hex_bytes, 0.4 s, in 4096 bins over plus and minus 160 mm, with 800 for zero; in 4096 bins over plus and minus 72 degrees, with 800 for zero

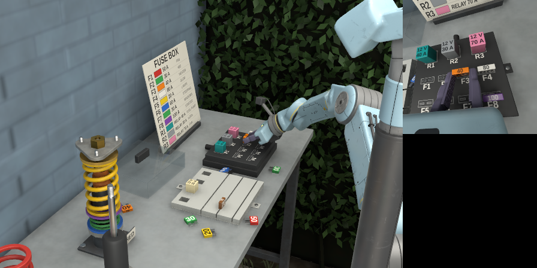R 167 755 1514, -76 56 33, 41 1 91, 27. Base. Camera 819, 0 44 90, 100 -1 0

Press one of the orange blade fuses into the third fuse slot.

7D680181D8027FA802FFF800800800
